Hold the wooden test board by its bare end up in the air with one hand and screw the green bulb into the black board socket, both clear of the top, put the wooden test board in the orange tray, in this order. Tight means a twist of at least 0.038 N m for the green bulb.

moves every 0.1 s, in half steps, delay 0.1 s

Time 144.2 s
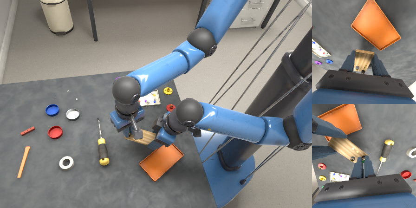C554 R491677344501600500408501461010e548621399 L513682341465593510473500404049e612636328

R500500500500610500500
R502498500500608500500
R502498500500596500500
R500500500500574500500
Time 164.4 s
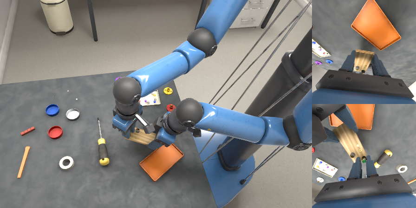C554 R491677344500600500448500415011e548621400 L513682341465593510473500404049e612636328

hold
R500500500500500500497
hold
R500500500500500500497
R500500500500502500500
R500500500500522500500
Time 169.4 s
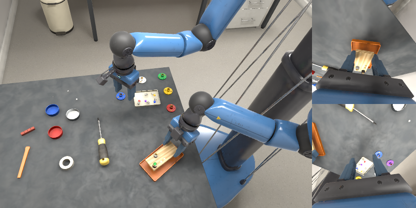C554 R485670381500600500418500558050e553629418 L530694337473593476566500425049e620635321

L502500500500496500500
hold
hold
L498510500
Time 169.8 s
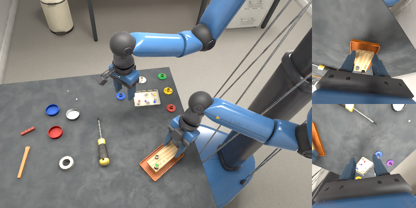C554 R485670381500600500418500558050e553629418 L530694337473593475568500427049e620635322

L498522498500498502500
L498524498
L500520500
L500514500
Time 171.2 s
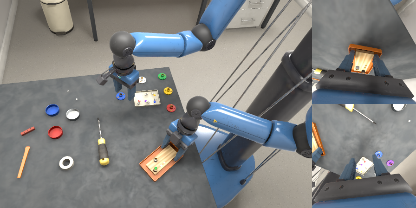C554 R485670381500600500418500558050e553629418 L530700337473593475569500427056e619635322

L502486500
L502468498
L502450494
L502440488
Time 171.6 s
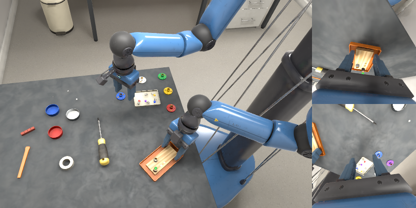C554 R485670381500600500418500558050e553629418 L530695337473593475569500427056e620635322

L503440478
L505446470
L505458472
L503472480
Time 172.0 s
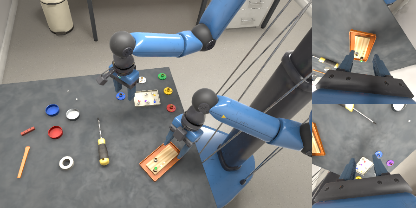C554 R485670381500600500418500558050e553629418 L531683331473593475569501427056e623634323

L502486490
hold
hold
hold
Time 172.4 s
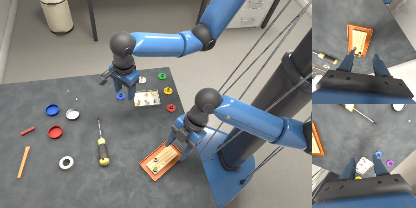C554 R485670381500600500418500558050e553629418 L531680330473593475569501427056e624634323

hold
hold
hold
hold
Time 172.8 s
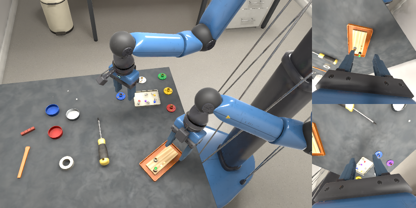C554 R485670381500600500418500558050e553629418 L531680330473593475569500427056e624634323

hold
hold
hold
hold
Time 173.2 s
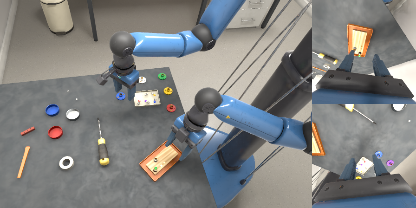C554 R485670381500600500418500558050e553629418 L531680330473593475569500427056e624634323

done
